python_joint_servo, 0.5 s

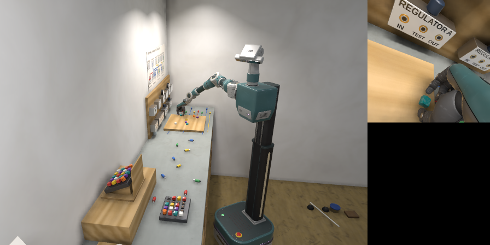R joints 83 104 -129 56 133 -19 -16, 193 -811 35, 0 1 -100, 61 -79 -1, 17, tips 15 25 124, 15 69 126, 7 43 75, -10 40 66, -21 39 60. Torso joints 776. Base. Camera 1050 1203 866, -37 -84 -39, -91 40 0
arm.servo_j([1.455, 1.815, -2.255, 0.982, 2.318, -0.325, -0.275])
arm.gripper.move(0.017)
arm.move_thumb(0.015, 0.025, 0.124)
arm.move_index(0.015, 0.069, 0.126)
arm.move_middle(0.007, 0.043, 0.075)
arm.move_ring(-0.010, 0.040, 0.066)
arm.move_little(-0.021, 0.039, 0.060)
torso.move(0.776)
base.move(0.000, 0.000, 0.000)

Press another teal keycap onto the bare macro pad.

arm.gripper.move(0.004)
arm.move_thumb(0.016, 0.032, 0.125)
arm.move_index(0.016, 0.058, 0.126)
arm.move_middle(0.006, 0.043, 0.075)
